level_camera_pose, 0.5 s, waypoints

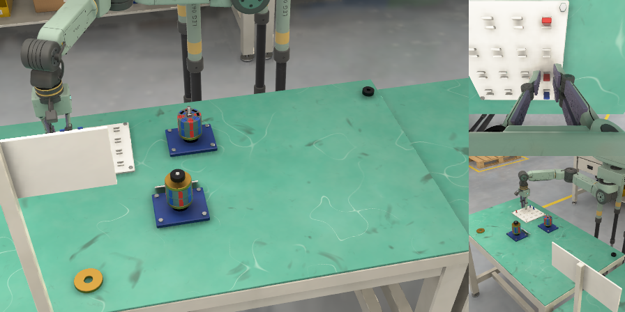R -432 1044 1236, 0 100 0, -98 0 -20, 23. Base. Camera 1088, 0 67 75, 100 0 0
R392761559500600500402500480023 B500500500

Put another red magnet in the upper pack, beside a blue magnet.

R392761559500600500402500480007 B499500500
